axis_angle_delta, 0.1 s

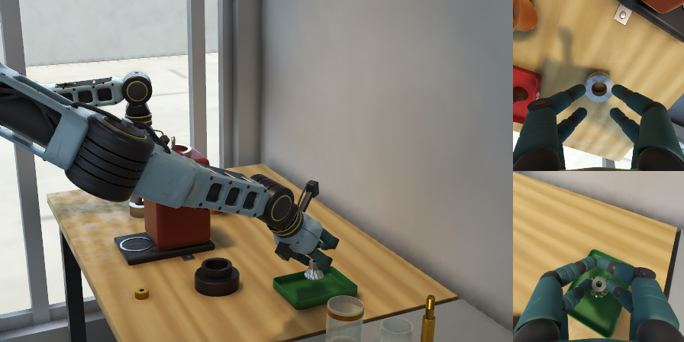R 665 -330 74, 68 23 -70, 32 -95 0, 0, tips 19 -9 128, 19 5 127, -19 16 130, -19 -15 130. L 556 184 78, 0 -1 -100, -96 -28 0, 33, tips 19 25 131, 19 -24 131, -19 -24 131, -19 24 131. Base. Camera -90 -1253 642, 53 78 -33, 83 -56 1

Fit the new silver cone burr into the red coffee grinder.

right position: -0.8 2.1 3.6; rotation: 0.02 0.01 1.00 3.3; thumb: 0.0 0.1 0.0; index: 0.0 -0.1 -0.1; middle: 0.0 -1.0 -0.4; ring: 0.0 1.0 -0.4
left position: 0.0 0.0 0.0; gripper: 3.3; thumb: 0.0 0.0 0.0; index: 0.0 0.0 0.0; middle: 0.0 0.0 0.0; ring: 0.0 0.1 0.0
base: 0.0 0.0 0.0
